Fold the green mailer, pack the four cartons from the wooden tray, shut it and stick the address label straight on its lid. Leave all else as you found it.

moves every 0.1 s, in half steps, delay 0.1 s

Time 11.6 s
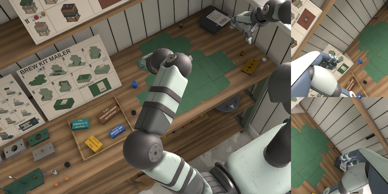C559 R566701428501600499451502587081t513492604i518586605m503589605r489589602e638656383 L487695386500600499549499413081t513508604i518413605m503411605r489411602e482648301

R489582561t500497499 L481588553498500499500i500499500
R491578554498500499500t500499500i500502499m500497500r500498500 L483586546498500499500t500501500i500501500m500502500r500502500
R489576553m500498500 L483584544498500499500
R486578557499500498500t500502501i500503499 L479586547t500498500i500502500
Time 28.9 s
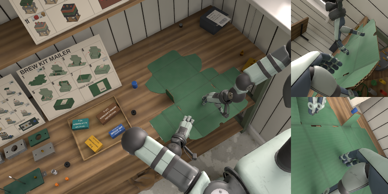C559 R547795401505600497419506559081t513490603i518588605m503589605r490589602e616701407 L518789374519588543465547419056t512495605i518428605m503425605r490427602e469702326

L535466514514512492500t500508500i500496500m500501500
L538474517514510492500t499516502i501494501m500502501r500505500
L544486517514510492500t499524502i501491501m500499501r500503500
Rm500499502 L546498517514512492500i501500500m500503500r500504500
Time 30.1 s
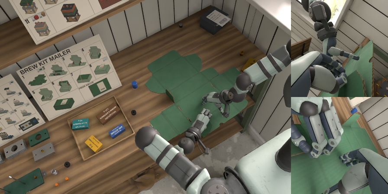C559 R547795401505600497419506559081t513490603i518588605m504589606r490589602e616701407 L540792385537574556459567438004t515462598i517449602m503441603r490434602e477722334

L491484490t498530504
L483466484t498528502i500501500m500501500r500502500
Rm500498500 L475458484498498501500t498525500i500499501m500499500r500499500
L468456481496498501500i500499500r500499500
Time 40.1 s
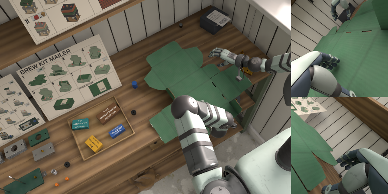C559 R556785463445575536437434540059t513504605i518575606m504576605r490576602e636716406 L540796394494595531522531408081t513510603i517412604m503412605r490411602e510705353

R476524494
R475508482
R484500486
hold
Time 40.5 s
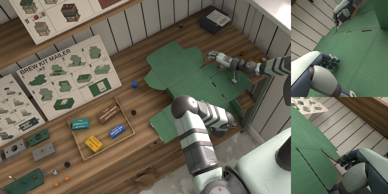C559 R551789462444574536438433540060t513503605i518575606m504576605r490576602e630723406 L540796394493595530522531407081t513510603i517412604m503412605r490411602e510705353

hold
Rt500500499 Lt500499500
hold
hold
Lt500498500
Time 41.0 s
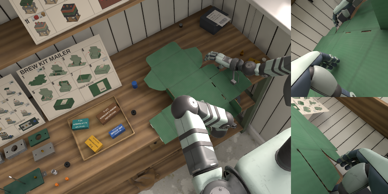C559 R551789462444574536438433540060t513503604i518575606m504576605r490576602e629723406 L540796394493595530522531407081t513511603i517412604m503412605r490411602e510705353

hold
Lt499498500
Lt499498500
Lt499498500
R499498496 Lt500497501
Lt500496501
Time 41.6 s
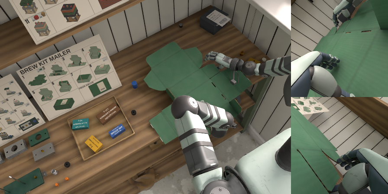C559 R551789462444574536438433540060t512503604i518575606m504576605r490576602e629723406 L540796394493595530522531407081t513509603i517412604m503412605r490411602e510705353

L499500496498500501500t500495501
L499504498489500499500
L498504501480500495500t500497500
L498504501476500494500
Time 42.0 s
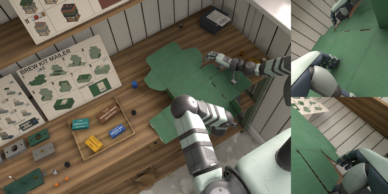C559 R551789461444574537438433540060t512503604i518575606m504576605r490576602e629722406 L540797394494597525522525406081t513507603i517412604m503412605r490411602e510703353

Rt500500501 L498506501476500494500m501500500
L498504501473500493500
R497496497t501500501 L497502503471500493500
R488480487 L497502503471500493500m501501501
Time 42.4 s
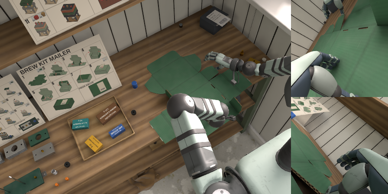C559 R551789461444574536438433540061t512502605i518575606m504576605r490576602e629723406 L540796394498600506523506403081t513507603i517412604m503411604r490411602e506697351

R480464478 L498502501475500492500m501500502
R473462474t503502500i500501500 L501506496482502494500t500503501
R468466471 L500510494
R463474470t505500500 Lt500503500
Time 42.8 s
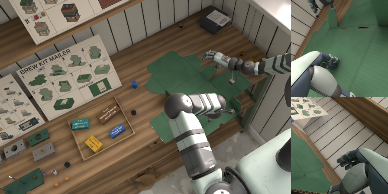C559 R547782457444574537438433540059t510504605i518575606m504576605r490576602e630717407 L540794395501600494523494403081t513508604i517412604m503412604r490411602e504694350

R461480471t504500500 Lm501499502
R459486469t503499500e484494502
R459494469e484506502
R461506469e478512502
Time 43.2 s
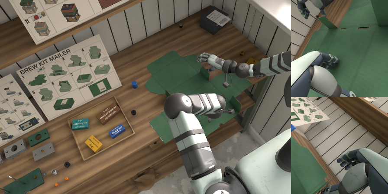C559 R538779451444574537438433540060t513503605i518576606m504576605r490576602e627713408 L539794395501600494523494403081t513509603i517412604m503412605r490411602e504694349

R461516471e469512500 Lm500498502
R465524476e465524501
R468532480
R475542484 L500514494493500498500m501497501
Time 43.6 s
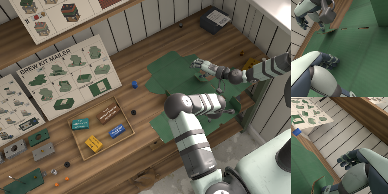C559 R531783445444574537438433540060t513503605i518576606m504576605r490576602e622717408 L540794395501600495523495403081t513509603i517412604m503412606r490411602e504694350

R485542490
R493526496 Lm501497500
R499506498t501499499
R507486504t501497499
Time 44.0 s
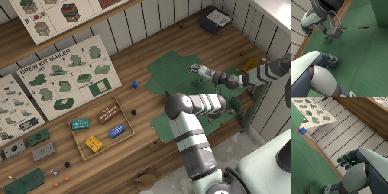C559 R528789443444574537438433540057t513506605i518576606m504576605r490576602e617722407 L540794394501600495523494403081t513509603i517412604m503411606r490411602e504694350

R516464512t501495499
R525456518 L500514494
R532462520t499497500
R537472523t499499501
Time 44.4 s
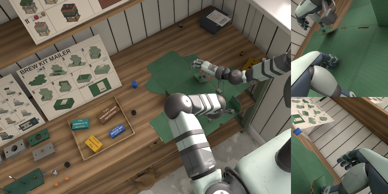C559 R532782446444574537438433540061t514502604i518576606m504576605r490576602e621717408 L540794395501600495523494403081t513509603i517412604m504412605r490411602e504694350

R536482526t499501501
R521490517
hold
Rt499501500
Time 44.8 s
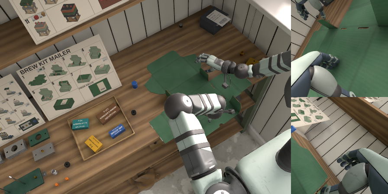C559 R538778451444574537438433540061t513502605i518576606m504576605r490576602e627713408 L540794394501600495523494403081t513509603i517412604m503412605r490411602e504694349

Lm501497500
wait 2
R498500501
R498502501
hold
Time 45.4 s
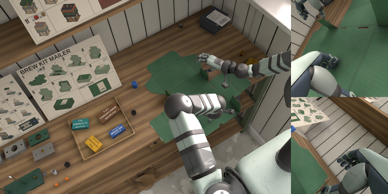C559 R538778451444574537438433540060t512503605i518576606m504576605r490576602e627713408 L540794394501600494523494403081t513509603i517412604m503411605r490411602e504694350

Lm500497501
hold
hold
Lm501497502
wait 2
R499502498502486493500m500499500r500499500 L494502500496504499500
R499506498505474486500t500504500i500497500m500496500r500496500 L487492507498510499500
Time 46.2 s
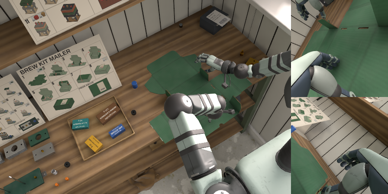C559 R538779451444575536437433539060t512503605i518576606m504576605r490576602e627713408 L540794394501600495523494403081t513509603i517412604m503411606r490411602e504694350

R502506499506470484500i500496500 L479494522501518498500
R503504495506470484500t500504500m500495500r500495500 L475496531506526498500m499502499
R504502493506470484500t500504500i500496500 L474498534508528500500
R502504493504470484500i500499500m500499500r500496500 L472502536509526502500
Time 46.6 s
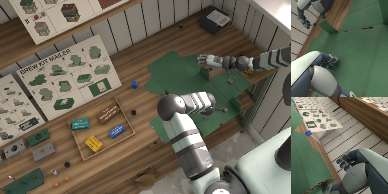C559 R539780451446580527422440520052t512507605i518572606m504571605r490572602e625710408 L535793401501600497507497400081t513509603i517412604m504410606r490411602e499693347

R501504496504470484500t501512499i500494499m500497499 L477508531506522500500m500501499e476522494
R503506497506470484500t500501500i500498500m500497500 L485512521506516500500
R501504496506470484500t500502500i500496500m500496500r500497500 L490518509504508499500
R502504493506470482500t500504500i500497500r500495500 L498522501
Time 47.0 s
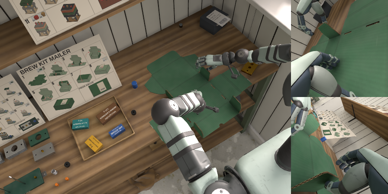C559 R539782450451585518413450499042t513513604i518568605m504568605r490569602e622709408 L531795407500600502493502400081t513510603i517412604m503412605r490411602e494696345

R501504496506472482500t501514498i500492499m500497499 L498522494
R500506500505474480500t500501500i500498500m500498500r500498500 Lm500497501
R500508500504476476500t500501500i500497500m500495500r500497500 L498522492t500498501
R499506498506476476500t499499501i500496501r500495500 Lt500497501m500496501
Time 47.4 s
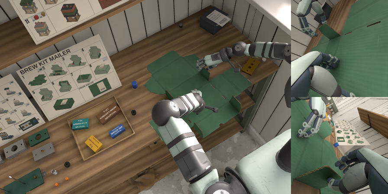C559 R540783449461591512410464478032t513519604i518563605m504565605r490564602e616709408 L531795408501600503493503400081t513512603i517412604m503414605r490411602e494697345

R499504498506476476500t500503500m500496500
R499504498506478476500t500504500i500495500m499496500r500495500 Lt500496501m500495501
R501506498506478476500t500504500i500495499m499496500r500495500 Lm500494501
R501506498506478474500t500504500i500495499m500496500r500495500 Lt499495501
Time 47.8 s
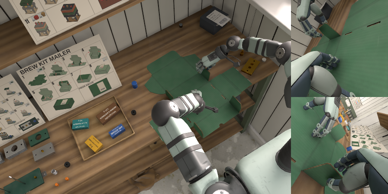C559 R541784449476597510410482460025t513521604i518558606m503559605r490558602e609709407 L531795408501600504493504400081t513511603i517412604m503414605r490411602e494697345

R499506498506478474500t500504500i500495500m500496500r500495500 Lm500494501
R499506498505478478500t500503500m500496500 Lm500494500
R500504500503486487500t500504499i500499500m500499500 Lm500493500
R500502500t501512496i500494498m500497499 Lt500495501
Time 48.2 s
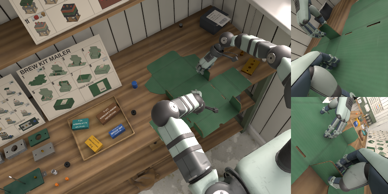C559 R542786448491599512416499445016t513525604i518553605m503555605r490553602e601711405 L531795408501600504493504400081t513511603i517412604m503413605r490411602e494697345

R500500500499500498500t500501500i500500501m500498500 Lt499494501
R500500500t500504499i500497499r500497500 Lm500493500
Rt501508497i500494498m500497499r500495500
Rt502519492i499487495m500494498r500495500
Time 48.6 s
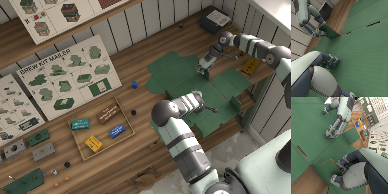C559 R542786448493599512417500445009t513530603i518550605m503553605r490551602e600712405 L531795407501600503493503400081t513510603i517412604m503412606r490411602e494697345

Rt502518492
Rt501514494i499490496 Lt499496500m501493499
Rt502514494i500488495m500497499r500495498
hold
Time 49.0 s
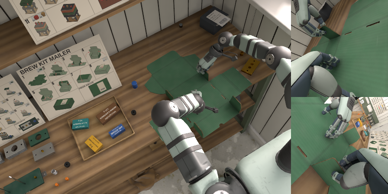C559 R542786448492599512417500445000t513537601i517547604m503548603r490549603e600712405 L531795407501600503493503400081t513510603i517412604m504409605r490411602e494697345

Rt502515494m501496499 Lm500498500
Rt501516493i499488495 Lm500499501
Lt499494501m500500501
Ri498487495m500496499 L499522496m500501501
R501502502 Lm500502501
R502504501 Lm500503501
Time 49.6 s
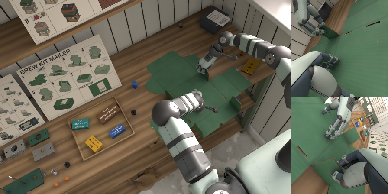C559 R542786448492599512417500445000t514536602i518546604m504547604r489547602e600712405 L531795408501600503493503400081t513511602i517412604m504407605r490411602e494697346

Lm500504501
hold
Lm500505501
Lm500506501
hold
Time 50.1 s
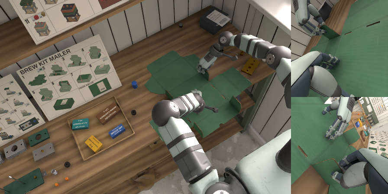C559 R542786448492599512417500445000t513536602i517546604m504547604r489547602e600712405 L531795408501600502493503400081t513512602i517412604m504408604r490411602e494697346

Lm499507502
R501500496502500501500 Lm499508502
R505494488
R509490481510500506500 Lm500509502
R510490477520500513500t503518492i500486494m500495498r501497499
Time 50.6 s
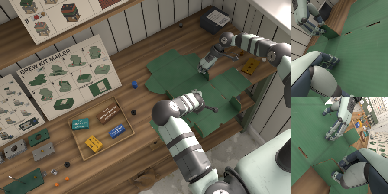C559 R543785447491599514417500445000t513536602i517546604m504547604r489547602e601708405 L531795408501600503492503400081t513512602i517412604m503408604r490411602e494697346

R512492474525500516500e515428494 Lm500509503
R514494476527500518500 Lt499492502m500510503
R516498473528500520500t502520490r500498499
R515500471528500520500 Lm499510502
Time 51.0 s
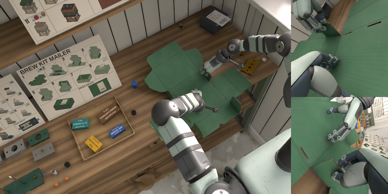C559 R545783444478592533417500445000t513535603i521545605m503546604r490546602e604693404 L531795408501600503492503400081t512512602i517412604m504409605r490411602e494697346

R517504471527500516500 Lm499510502
R519506468520500511500 L497522490496500501500m499510502
R518508466512498507500 Lm499511502
R519512468
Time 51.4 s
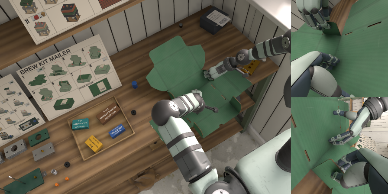C559 R548782439468581549416500445000t512535603i521545605m503546604r490546601e607686403 L531795408501600504492504400081t512513602i517412604m504410605r490411602e494697346

R517516469t505520490i496486493r500499500 Lt499492501
R517518469 Lm499512502
R515522471
R514524474
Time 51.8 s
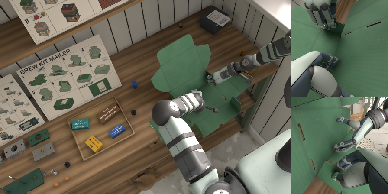C559 R551784433467580550417500445000t511536603i518546605m503546604r490546602e608685403 L531795408501600503492503400081t512512602i517412604m503409605r490411602e494697346

R514526474 Lm500513502
R512530476
R509526481 Lt500493502m500514502
R505516488
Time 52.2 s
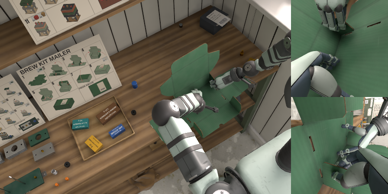C559 R554789429467580550417500445000t512536602i518546605m503546604r490546602e609687403 L531795408501600503492503400081t512512602i517412604m503409605r490411602e494697346

Lm500514502
Rt506519490i499484492r500498499 Lm500514502
hold
hold
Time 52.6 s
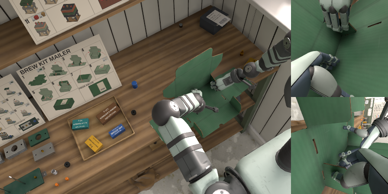C559 R554790428467580550417500445000t512536602i516546605m503546604r490545601e609688404 L531795408501600504492504400081t512513602i517412604m503411605r490411602e494697346

Lt500492502
hold
Lm500514502
hold
Lt501493501
hold
Lm499515501
hold
Rt507519491m500497499r500499500 Lt500493502
Lm500514502
hold
R499504498495502497500t509530481i502477487m501493496r501497499
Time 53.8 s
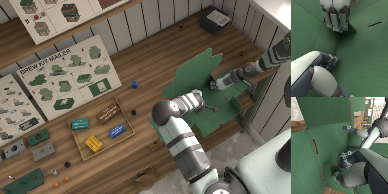C559 R554790428467580549417500444000t512536602i514546605m503546604r489545602e609688404 L531795408501600504492504400081t512513602i517412604m503413605r490411602e494697346

R500506500490502492500t509534476i502474484m501492495 Lm500512502
R500508500487500491500i501473484m501491496
R502510499485502490500t508534476r500497499 Lt500493501m500512502
R502510499487502491500 L499496488
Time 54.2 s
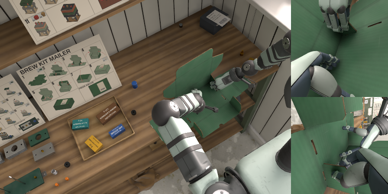C559 R554790429471585544416500445000t513537602i517546605m504546603r490545601e608688403 L531795408501600504492504400081t512512602i517412604m503412605r490411602e494697346

Rm500491496 L500454485496502501500t500492502i500502501m500511502
L518432473498506501500t500495502i500506501m500501499r500503500
L541446442498514501500t500496502i500505501m500498498
L558474429502518499500t500495500i500503500m500500498r500503500
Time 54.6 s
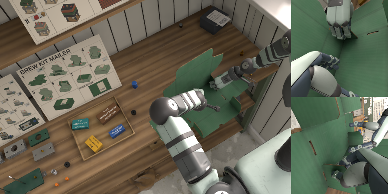C559 R554790429473587541416500446000t513537602i517546605m502545603r489545601e607687403 L533786403500600502488502401073t512504604i517416606m503421606r490412602e494689343

L564490436512518497500t500495500i500500499r500505500e495498497
R504512499 L567502449521516492500i501501499m500505500r500507500e493520504
L568510459529516490500t500496500i501504498r500510500
L568512461532516489500t500495500m500505500r500511500
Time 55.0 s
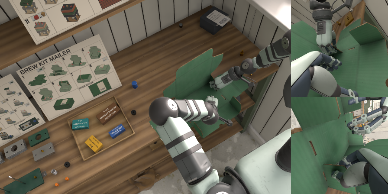C559 R554790429473587541416500446000t513537602i517546605m502545604r489545601e607687403 L548784390505599513475514404063t513499605i517422607m503424605r490419602e493687342

L569514463532516489500t500495500m500505500r500504500
L562514467529514490500t500496500i500503499m500505500r500504500e513566519
Ri498472483 L547514475525510491500t500496500i500505500m500505500r500505500e516568521
L540512479521508492500t500496500i500506500m500504500r500505500e527570518
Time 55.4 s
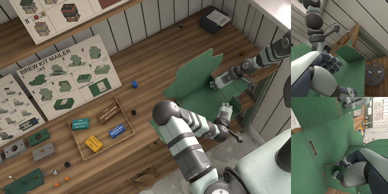C559 R554790429473587541416500446000t513537602i517546605m502545604r489545601e607687403 L562787384514593534467537413053t513494605i518426605m503430605r490427602e495699346

L533516485521506494500t500496500i500505500m500505500r500505500e537584521
L523526494523498494500t500496500i500505500m500503500r500504500e542610512
L514532498523492492500t500496500i500504500e534628495
L515536500524492490500t500496500i500504500m500502500r500504500e508644467
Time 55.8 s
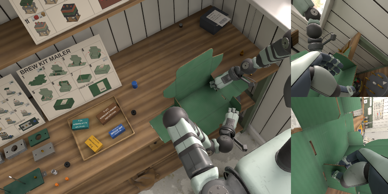C559 R554790429472587541416499446000t513537602i517546605m502545604r489545601e607687403 L569791381518586548469552420043t513489605i518433605m503435605r490433602e502718350

L512540507528492489500i500502500m500501500e482660430
L499536519525490493500t501484497i499509499m500506499r500502500e472626425
L483520538514494498500t500499500i500501500m500501500e469554452
L482504542t500501500e470506479
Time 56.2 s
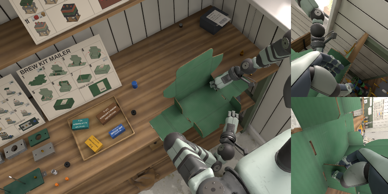C559 R554790429473587542416500446000t513537602i518546605m502545604r489545601e607687403 L570798385519575563478566428029t513480604i517439605m503438605r490436602e500748338

L490500523
Ri498472482m502492497
L502498499
hold
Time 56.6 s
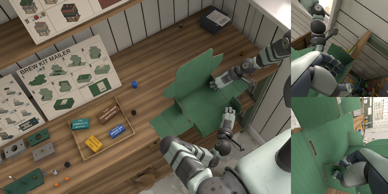C559 R554790429473587542416500446000t513537602i517546605m503546604r489545601e607687403 L568798390520574564478567429035t513484604i518437605m503437605r490436602e496749336

L501492502
Rm500491495r500498500 L498476507
L496462509
L497458511504498499500
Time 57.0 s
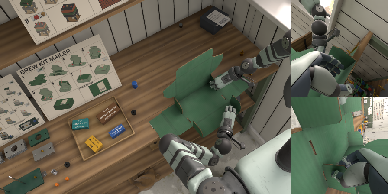C559 R554790429473587542416500446000t513537602i517546605m504545604r489545602e607687403 L567795391520574564478567429037t514486604i518437605m503437605r490436602e496747337

Ri498471481m500492496r501497499 L496458516506498498500
L495458520507500496500t498496500
L490462525511500495500t497494500
L485468531514500496500t496492500
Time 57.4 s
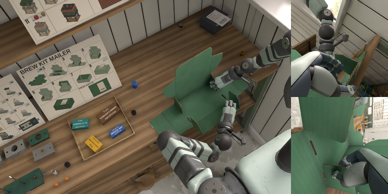C559 R554790429473587542416500446000t513537602i517546605m503545604r490545602e607687403 L567786394521571567479570432041t515491604i518437605m503437605r490436602e494742338

L484472533514500496500t495491500
L484476533512500497500t496491500
L485482531510500497500t496491499
L485488529510500497500t496490499
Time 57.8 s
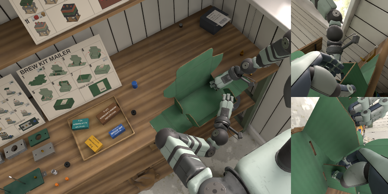C559 R554790429473587542416500446000t513537602i517546605m503545604r490545602e607687403 L564781400523565573481576438039t514488605i518437605m503437605r490436602e493739339

L487492522508500498500t496490499
hold
hold
hold
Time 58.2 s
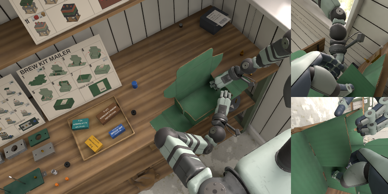C559 R554790429473587542416500446000t513537602i517546605m503545604r490545602e607687403 L563780403523562575482578441036t512485605i518437605m503437605r490436602e492738340

R505512495507500504500 Lt497492498
R504512493519498509500t507528482i498475485m501495498r500498499
R505512495522498513500t506522488i499479488m501497499r500499500
R505510495522500515500t506519491i499481490m501498500 L499496504
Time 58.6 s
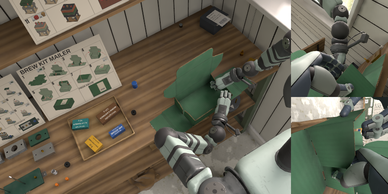C559 R554790429467580550416500445000t513537602i518546605m503546604r490545602e608688404 L563780403523562575482578441035t512485604i518437605m503437605r490436602e492738340

R505508497524500514500t505516493i499483492r500499500 Lt498493499
R503506497524498514500t505514494i499485493m500498499
R503502497524498514500t505513495i500486494
R503500495522500513500t505512495i498487494m500499499 Lt498494499
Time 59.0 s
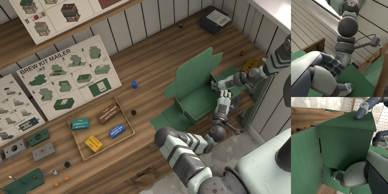C559 R554790430458566563417500444000t515535603i521545605m504546605r489545603e612693405 L563780404523562575482578441035t512484604i518437605m503437605r490436602e492738340

R501502496513500509500t502512495i494489495m500501500 Lt498494499
hold
Lt498495499
Rt503511496i499489495m500497499
